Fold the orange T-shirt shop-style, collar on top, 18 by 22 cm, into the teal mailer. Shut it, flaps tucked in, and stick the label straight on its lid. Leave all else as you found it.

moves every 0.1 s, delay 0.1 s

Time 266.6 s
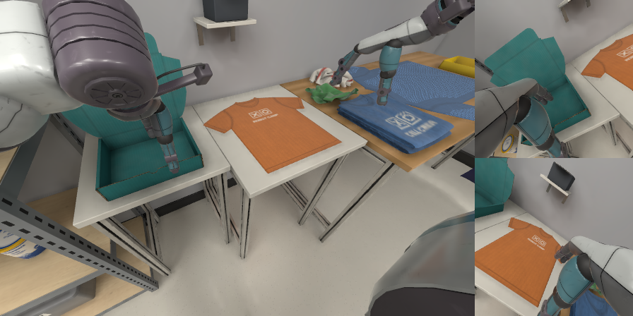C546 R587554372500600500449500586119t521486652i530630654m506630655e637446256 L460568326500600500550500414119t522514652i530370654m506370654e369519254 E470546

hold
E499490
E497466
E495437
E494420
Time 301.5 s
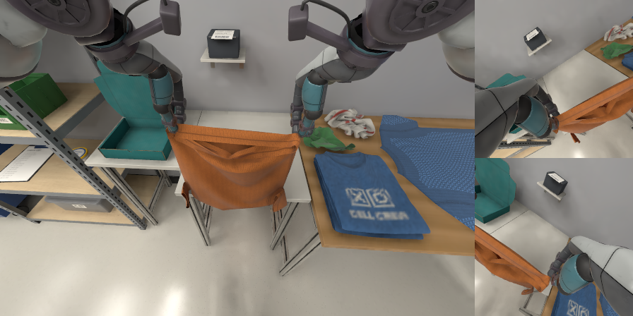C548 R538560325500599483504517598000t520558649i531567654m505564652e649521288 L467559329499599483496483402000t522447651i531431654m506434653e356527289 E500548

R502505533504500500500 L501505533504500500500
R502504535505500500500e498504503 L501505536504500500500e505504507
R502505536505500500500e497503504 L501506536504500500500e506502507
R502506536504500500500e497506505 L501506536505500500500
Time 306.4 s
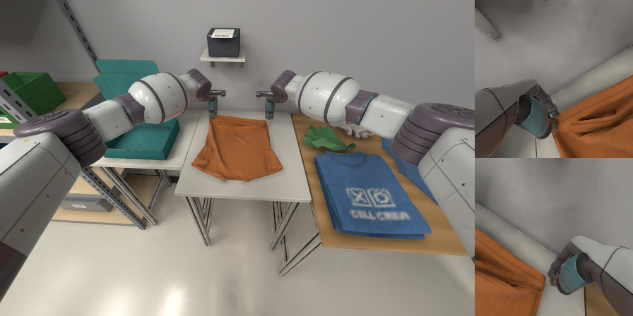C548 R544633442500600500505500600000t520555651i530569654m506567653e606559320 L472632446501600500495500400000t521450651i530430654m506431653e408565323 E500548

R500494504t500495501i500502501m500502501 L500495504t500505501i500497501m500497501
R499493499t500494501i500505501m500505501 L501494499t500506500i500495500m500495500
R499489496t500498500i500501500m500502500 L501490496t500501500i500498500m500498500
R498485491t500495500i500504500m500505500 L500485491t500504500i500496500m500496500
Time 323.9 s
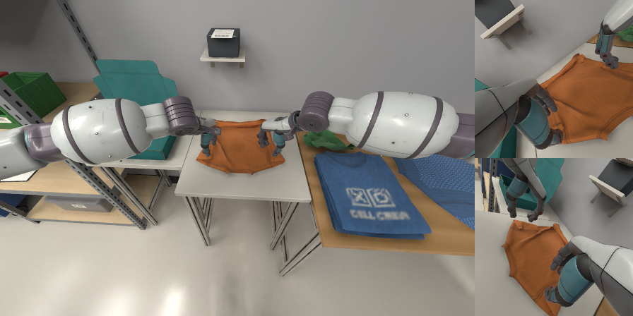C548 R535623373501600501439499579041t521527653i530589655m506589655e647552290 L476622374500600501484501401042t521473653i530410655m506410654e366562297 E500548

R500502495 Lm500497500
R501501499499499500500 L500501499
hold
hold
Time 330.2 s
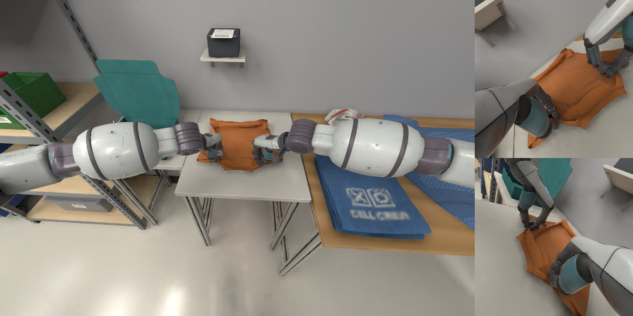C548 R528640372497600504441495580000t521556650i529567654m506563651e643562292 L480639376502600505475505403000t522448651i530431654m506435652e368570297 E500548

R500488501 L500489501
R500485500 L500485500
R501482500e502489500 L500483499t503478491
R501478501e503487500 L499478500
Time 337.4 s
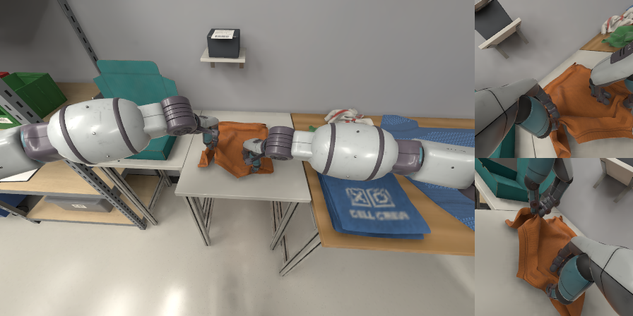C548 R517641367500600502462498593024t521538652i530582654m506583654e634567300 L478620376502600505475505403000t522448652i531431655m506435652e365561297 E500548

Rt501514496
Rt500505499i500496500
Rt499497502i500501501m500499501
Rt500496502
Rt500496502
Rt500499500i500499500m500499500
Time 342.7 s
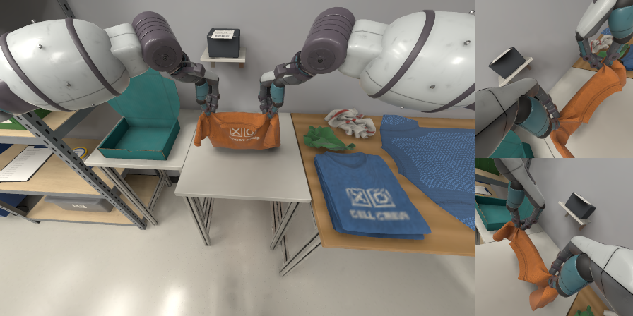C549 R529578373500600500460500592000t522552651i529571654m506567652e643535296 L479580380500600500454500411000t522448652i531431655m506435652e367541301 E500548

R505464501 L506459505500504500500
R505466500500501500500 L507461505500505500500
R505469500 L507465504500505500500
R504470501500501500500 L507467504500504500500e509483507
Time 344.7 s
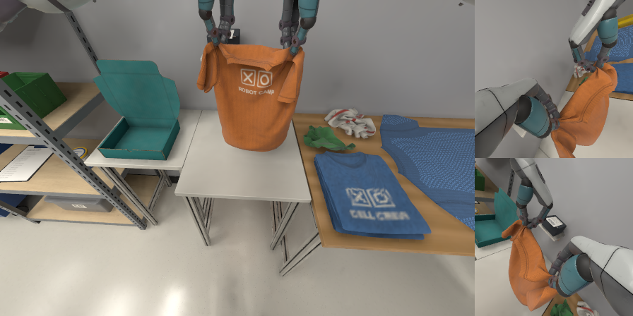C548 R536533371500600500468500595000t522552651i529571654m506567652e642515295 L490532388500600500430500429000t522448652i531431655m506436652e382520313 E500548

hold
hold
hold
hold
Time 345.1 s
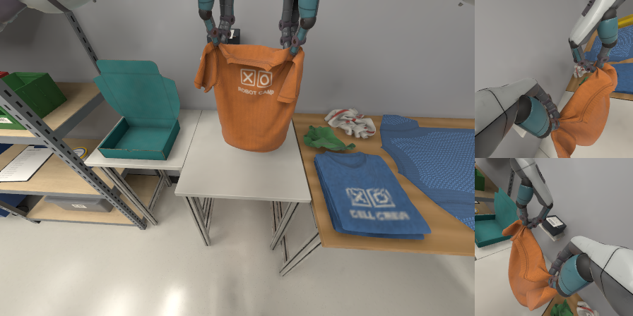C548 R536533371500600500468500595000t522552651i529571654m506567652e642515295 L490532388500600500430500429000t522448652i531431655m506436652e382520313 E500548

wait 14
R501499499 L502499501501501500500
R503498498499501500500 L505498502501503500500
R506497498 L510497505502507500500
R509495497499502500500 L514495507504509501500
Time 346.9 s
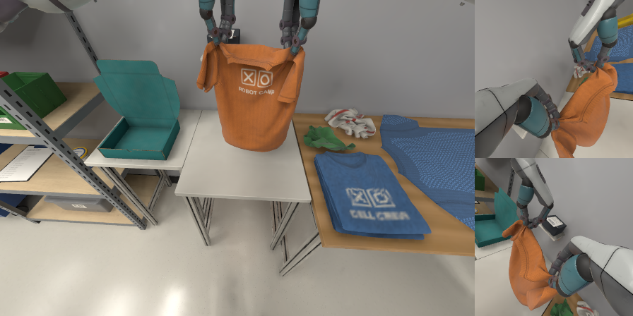C548 R537533371500600500469500595000t522552651i529571654m506567652e642515295 L491532388500600501428501430000t522448652i531431655m506436652e383520313 E500548

R511494496498502500500 L518495509505511501500
R512493495498503500500 L521494511506513501500
R513493495498503499500 L523494512506515502500
R514493495498503499500 L524493512506516502500
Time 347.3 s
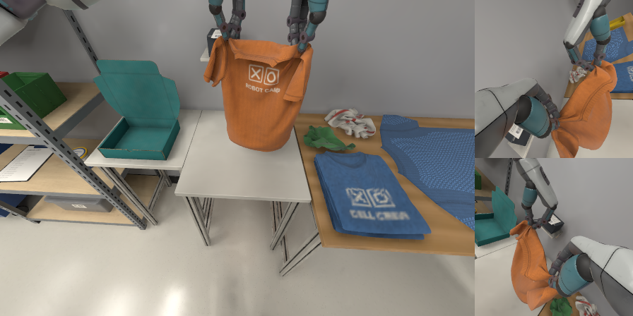C548 R541531369500600498472502596000t522552651i529571654m506567652e644515293 L498530392499600507418504442000t523448652i531431655m506436652e389521317 E500548

R514494495498503500500 L525493512506516502500e524498512
R514494495498503500500 L525495512506515502500e524496511
R513495496498503500500 L525496512506514502500
R512495496498503499500 L525496511506513501500
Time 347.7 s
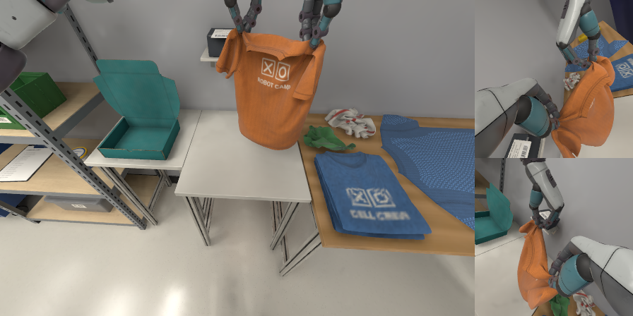C549 R547528367500600495476505597000t522552651i529571654m506567652e646514290 L508527398499599516407505463000t523448652i531431655m506436652e399520322 E500548

R510498496498503499500 L524499510505512501500
R509498498498504500500 L524498509505511502500
R509499498498504500500 L525498509505510503500
R510499497498504499500 L526498509505510503500
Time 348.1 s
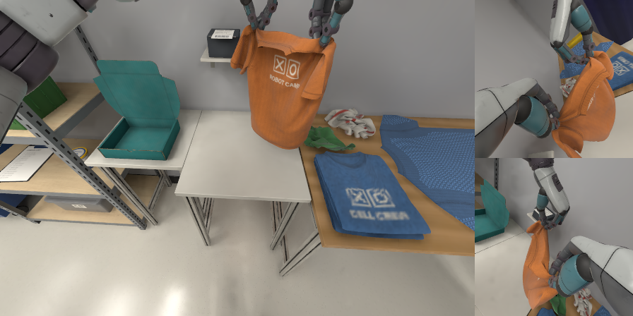C549 R551527366500600492481507598000t522552651i529571654m506567652e647514288 L518526402500597523402505480000t523448652i531431655m506436652e410520327 E500548

R510498497498505499500 L527499509505510503500
R509498498498505499500e501495496 L527499508504510503500e530494506
R509499498498505499500e502495495 L528499508504510503500e531492505
R509499498498505499500 L527499508505509503500e531492506
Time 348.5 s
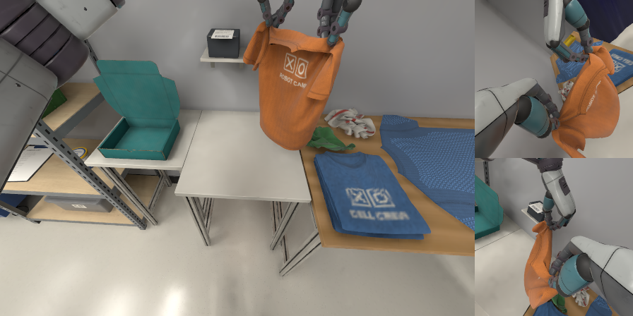C548 R555526364501599490487510599000t522552651i529571654m506567652e648512286 L529525406500596529400502495000t523448652i531431655m506436652e422518330 E500548

R508499498498505500500 L527498507505509504500e531492504
R507500499498505499500 L526500506505509504500
R506499499499505499500 L526499506504508503500
R505500499499505499500 L524501505504508503500
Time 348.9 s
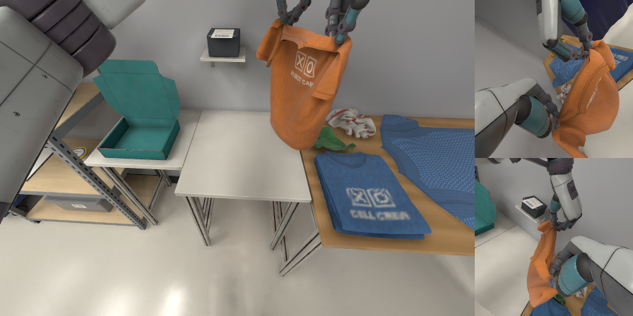C548 R558526364500599487495513599000t522552651i529571654m506567652e649511285 L540525409500594535400497509000t523448651i531431655m506436652e435515332 E500548

R505500500499505499500 L523501504504508503500
R505500501499506499500 L523501503504508504500
R505501501499506499500 L523502503504508504500
R505502501499506499500 L524503503505508504500
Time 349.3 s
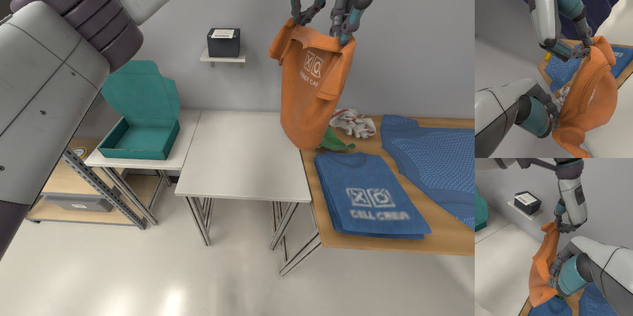C548 R561526364500599485503515599000t522552651i529571654m506567652e649511285 L550525411500592539402492520000t523448651i531431655m506436652e447514332 E500548

R504503501499506499500 L523503503504508504500e529493498
R503504501498506499500e499497501 L522503503504508504500e529490496
R503504501498505499500e499498501 L519503502504507504500e524488496
R503504501499504499500 L517504501503506503500e520490496
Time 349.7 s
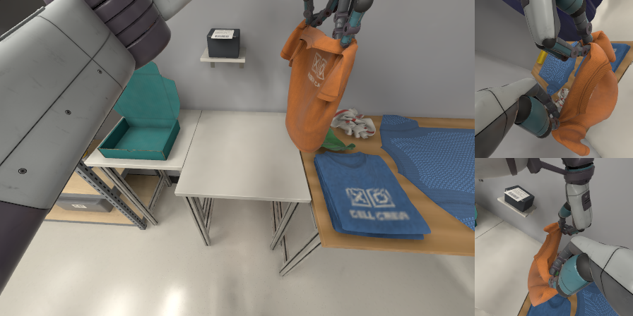C549 R562528364500599484511516598000t522552651i529571654m506567652e648510286 L560527413500590544406485531000t523448651i531431655m506436652e459512331 E500548

R502502500500503499500 L512502501502504502500e514489496
R501500500500502499500 L508499501502503501500e509489497
hold
Rm501495499
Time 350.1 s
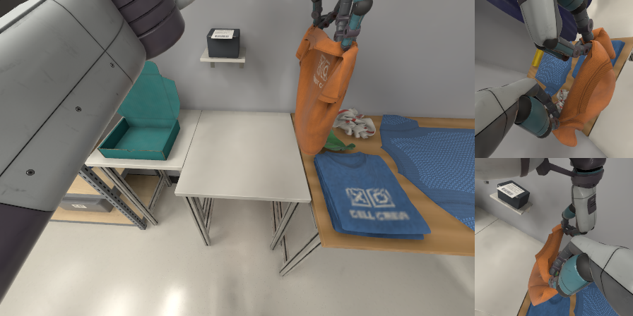C548 R563529364500598483516517597000t522552651i529571654m506567652e648510286 L565527413500588547409480537000t523448651i531431655m506436652e466507330 E500548

R500500500500500500500
R500500500
R500500500t503522491i500483494
hold
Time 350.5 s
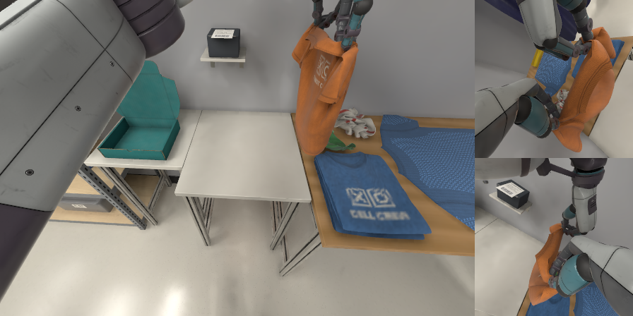C549 R563528364501598483517517597000t522552651i529571654m506567653e648510286 L566527413500588547409480537000t523448651i531431655m506436652e466507329 E500548

hold
Ri499483493m500494497
Rt502523490
hold
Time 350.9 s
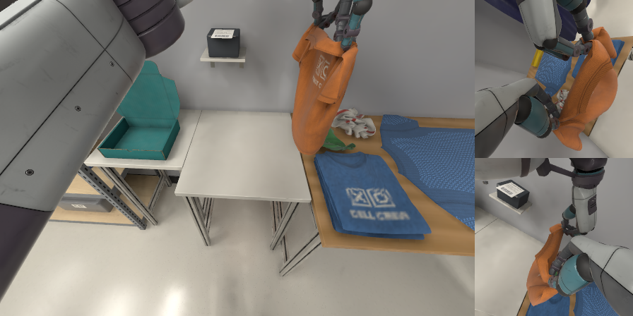C548 R563528364501598483517517597000t522552652i530571654m506567653e648510286 L566527413500588547409480537000t523448651i531431655m506436652e466507330 E500548

hold
hold
hold
hold
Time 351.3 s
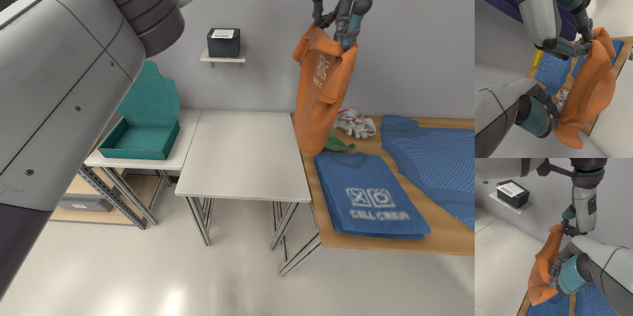C548 R563528364501598483517517597000t522552652i530571654m506567653e648510286 L566527413500588547409480537000t523448651i531431655m506436652e466507330 E500548

hold
hold
hold
hold
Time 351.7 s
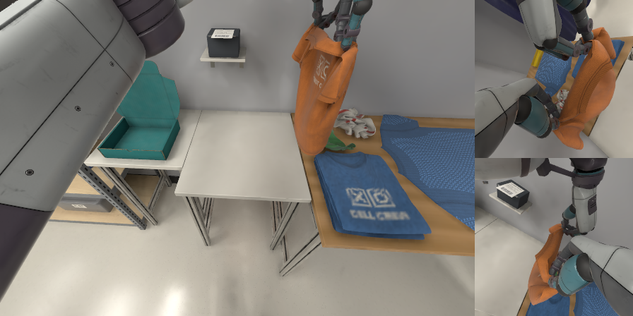C548 R563528364501598483517517597000t522552652i530571654m506567653e648510286 L566527413500588547409480537000t523448651i531431655m506436652e466507330 E500548

hold
hold
hold
hold
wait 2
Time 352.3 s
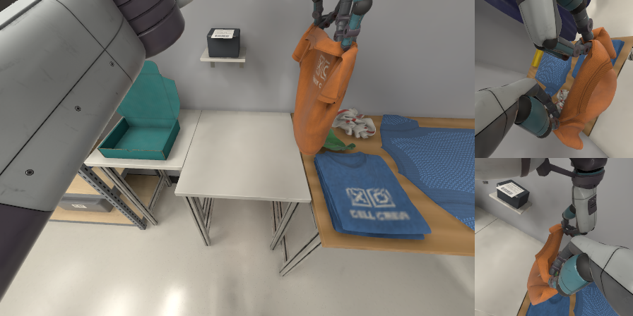C548 R563528364501598483517517597000t522552652i530571654m506567653e648510286 L566527413500588547409480537000t523448651i531431655m506436652e466507330 E500548

hold
hold
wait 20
L500501500
R498502500 L499503500
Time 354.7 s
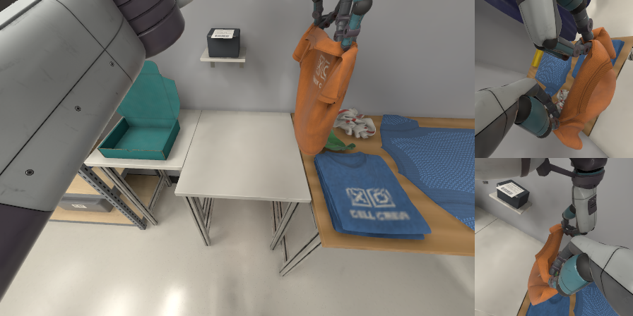C548 R563528364501598483517517597000t522552652i530571654m506567653e648510286 L566527413500588547409480537000t523448651i531431655m506436652e466507330 E500548

R496506500 L497506501e495498501
R493511500 L493510501
R491514500 L490513501
R488517500 L487518501
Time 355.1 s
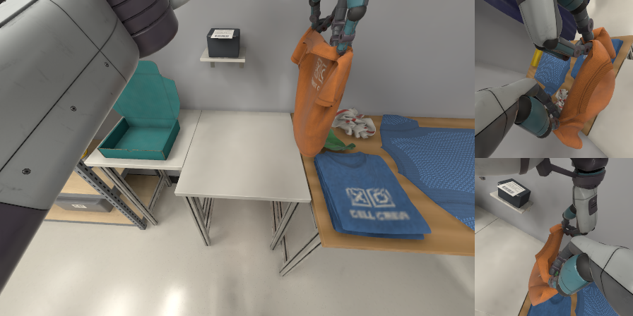C548 R561531365501598483517517597000t522552652i530571654m506567653e647510287 L564530413500588547409480537000t523448651i531431655m506436652e463507330 E500548

R486519501 L487519502
R486519501 L486520502
R486518501 L486519501
R485518500 L484518501
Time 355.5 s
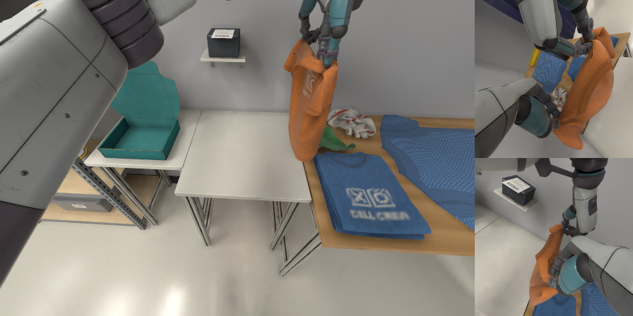C549 R556539365501598483517517597000t522552652i530571654m506567653e646513289 L559538414500588547409480537000t523448651i531431655m506436652e456512332 E500548

R483518500 L483517501e480510502
R481517501 L481517501500499500500e479507502
R479516501500501500500 L479517501e478509502
R478518500e489501513 L477519502e475512501
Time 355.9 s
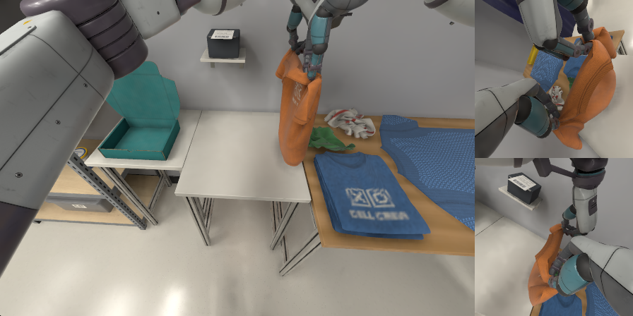C548 R549547365501598483517517597000t522552652i530571654m506567653e643515294 L551546414499588547409480536000t523448651i531431655m506436652e447516333 E500548

R476518501 L476519502500499499500e475512501
R475517502500501500500 L475516502e475511500
R474519501 L474518501500499499500e475513500
R474520500500501500500 L474520501499499499500e474514498
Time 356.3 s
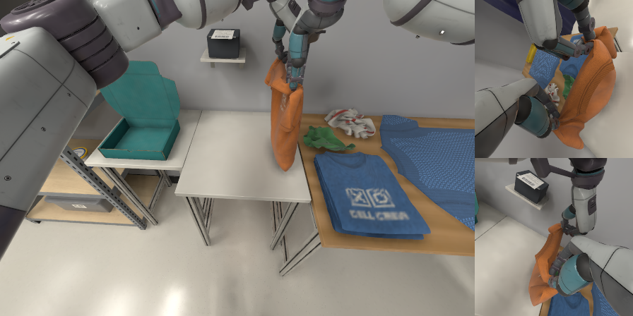C548 R539554366501598482519517597000t522552652i530571654m506567653e637515299 L541553415500588548408481535000t523448651i531431655m506436652e436521333 E500548

R474518501 L474518502500498499500e475511498
R475518501500501500500 L474518501e474512496
R475519501 L474520501500499499500e476513497
R475519501500501500500 L475519502500498499500e477512496
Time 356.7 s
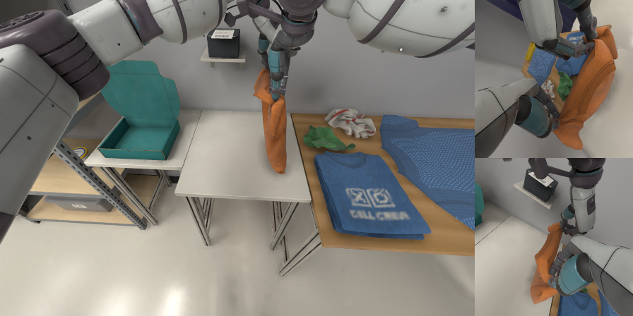C548 R528562366501598482520517596000t522552652i530571654m506567653e630517306 L531561415500588548407482533000t523448651i531431655m506436652e425526332 E500548

R475520501 L475520501499498499500e477513495
R474520501501501500500 L475520501499498499500e477513494
R474521501501502500500 L473520502499498499500e478513494
R473521501 L474521501499498499500e478513493
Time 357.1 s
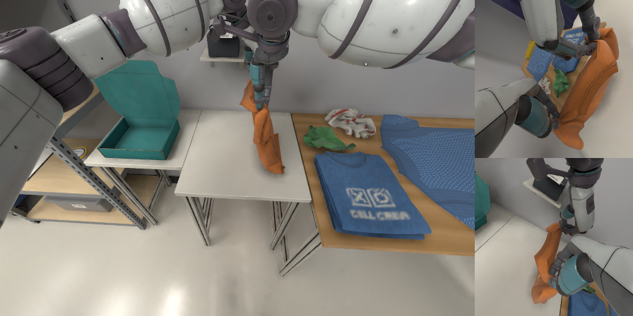C549 R518569367501599483521517596000t522552652i530571654m506567653e622520312 L520569415499588547406483530000t523448651i531431655m506436652e415531329 E500548

R473521500501501500500 L473522501499497498500e478514493
R474521500501501500500 L473521502e478514492
R474520501501502500500 L474520502499497498500e479512492
R475521501501502500500 L475521501499497499500
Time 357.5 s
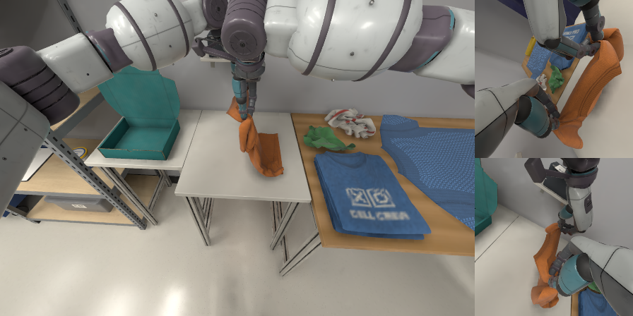C548 R507578367500599484524516596000t522552652i530571654m506567653e613523318 L509577416500589546405486527000t522448651i531431655m506436652e406537326 E500548

R475520501501502500500 L475520501499497499500
R476519500501502500500 L476519501499498499500
R477518500502502499500 L476518501499497498500
R478518500502502499500 L478518501
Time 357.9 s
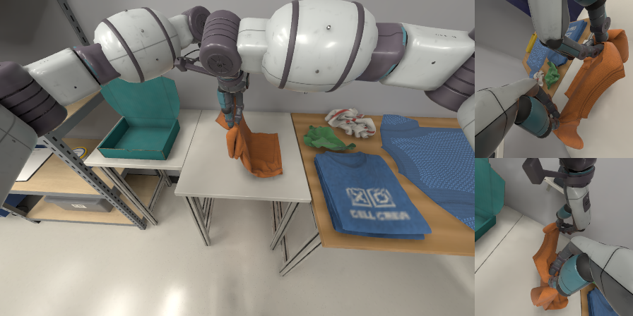C549 R497586367500599485527514595000t522552652i530571654m506567653e604527324 L499585416500590544404488524000t522448651i531431655m506436652e398542323 E500548

R478518501502502500500e477507509 L477518502499497499500
R477519501502503500500e476508509 L477518502499497499500
R476519501502504500500e475508509 L476519501499497499500
R477519500502504500500 L477520500499498499500
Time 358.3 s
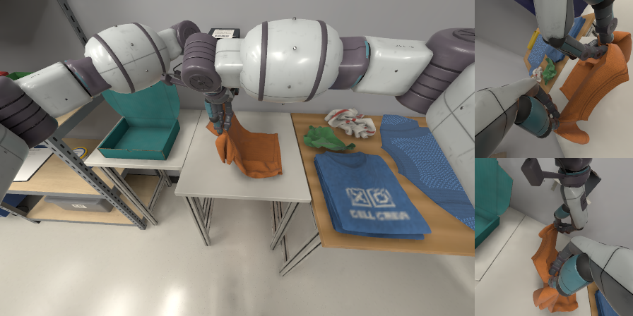C548 R487594368500599488531511595000t522552652i530571654m506567653e594530328 L489593417500590543402490520000t522448651i531431655m506436652e392547319 E500548

R478517501502503499500 L478517501498498499500e488508491
R481515500502503499500 L481515501498498499500e490505493
R483513500502503500500 L484512502499498499500e491505493
R489510500 L488510501499498499500e493504495
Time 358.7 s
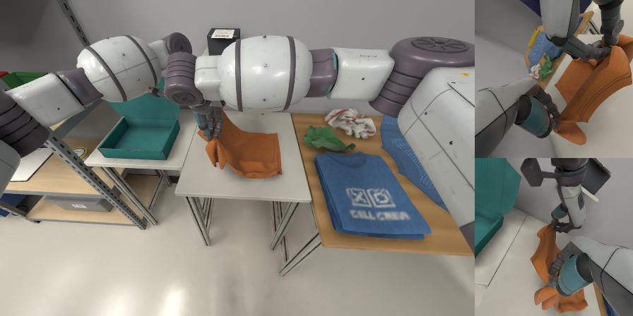C549 R479601368501600490535509593000t522552651i530571654m506567653e584534331 L481600417500591541402492517000t522448651i531431655m506436652e387550316 E500548

R492506500501501500500 L492506501
hold
hold
hold
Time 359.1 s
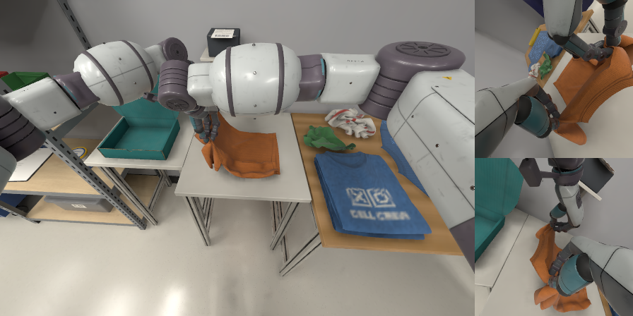C549 R476603368501600491537508593000t522552651i530571654m506567653e579536332 L478602417500591540401493516000t522448651i531431655m506436652e385551315 E500548

hold
hold
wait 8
R499503500 L499503500
R498506500500501500500 L498506500
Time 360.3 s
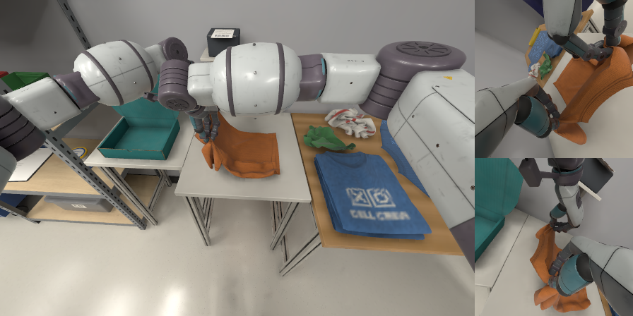C548 R476603368501600491537508593000t522552651i530571654m506567653e579536332 L478602417500591540401493516000t522448651i531431655m506436652e385551315 E500548

R496511499501501500500 L496511500
R495514499501501500500 L494514500499500500500
R493518499501502500500 L493518499498500500500
R493519499502502500500 L492519500
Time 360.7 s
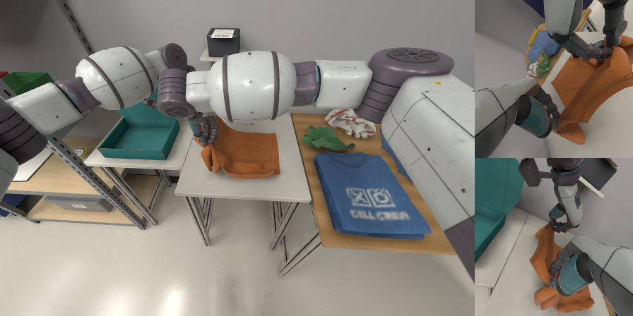C548 R474608368501600492538507592000t522552651i530571654m506567653e578538332 L476607417500592539402493516000t522448651i531431655m506436652e385553314 E500548

R492519499502501500500e490508501 L492519499499500500500
R491518499502501500500e490507501 L491518499499500500500
R489516499502501500500e489509501 L490516499499499500500
R488517498502501500500e485509502 L487517499498499500500
